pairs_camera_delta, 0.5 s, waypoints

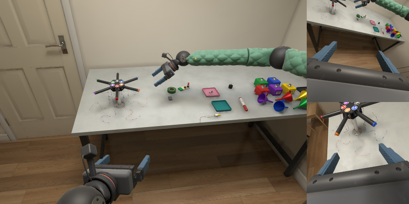R 11 -139 1198, -78 54 30, -11 -60 79, 110. L -75 161 544, 25 -16 95, 96 -6 -26, 110. Camera 1582, 1 -80 -60

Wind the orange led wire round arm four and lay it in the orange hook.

R: position x=-11 y=+54 z=+28 grip=-52 | L: position x=+0 y=+0 z=+0 rotation rx=+0.0 ry=-0.1 rz=+0.0
